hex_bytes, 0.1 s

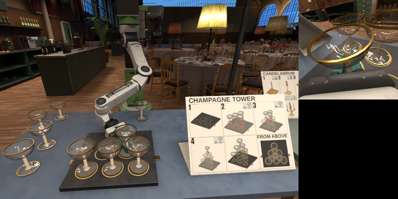R -89 433 507, 64 34 -68, -73 0 -68, 20. Base. Camera 487, 0 38 92, 100 1 0

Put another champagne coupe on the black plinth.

800800800800800800A96800800800
